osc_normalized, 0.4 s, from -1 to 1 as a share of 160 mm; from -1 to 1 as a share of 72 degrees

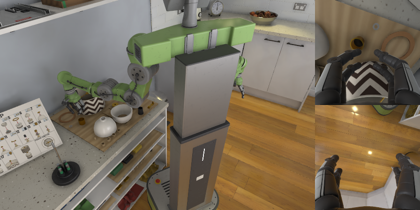R 233 -542 806, 0 0 -100, 71 71 0, 126, tips 18 -74 147, 18 74 147, -18 74 147, -18 -74 147. L 488 533 848, 0 -3 -100, 70 71 -2, 28, tips 18 22 147, 18 -22 146, -18 -22 147, -18 22 146. Base. Camera -746 500 1734, 73 -32 -61, -42 -91 -3

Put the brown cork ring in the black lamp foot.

[-0.002, 0.001, 0.001, 0.000, 0.000, 0.000, -1.00, 0.000, 0.000, 0.000, 0.000, 0.000, 0.000, 0.000, 0.000, 0.000, 0.000, 0.000, 0.000, 0.162, 0.241, -0.166, 0.005, 0.005, -0.059, 0.57, 0.000, 0.000, 0.000, 0.000, 0.000, 0.000, 0.000, 0.000, 0.000, 0.000, 0.000, 0.000, 0.000, 0.000, 0.000]
